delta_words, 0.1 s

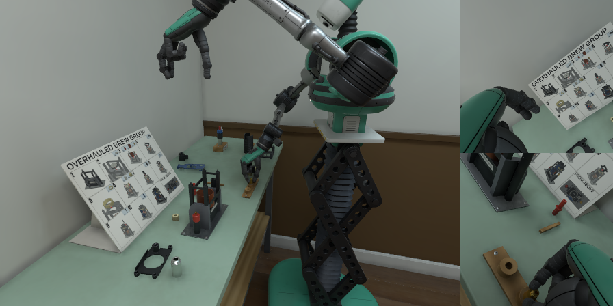R 81 510 1060, 3 99 -10, -98 0 -22, 3, tips 15 34 124, 16 59 126, 6 44 68, -10 40 60, -21 40 54. L -100 47 678, 0 100 0, 96 0 -29, 80, tips 15 1 124, 24 -94 126, 7 -95 126, -10 -40 66, -22 -39 59. Base. Camera 551, -1 35 94, 100 2 0

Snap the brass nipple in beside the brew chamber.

R left 1 up 20 near 1 tipaway 0 close 2t501507497i501491497m500500497r500501497l500500498 L right 0 open 1t500500500i500500500m500500500r500500500l500500500
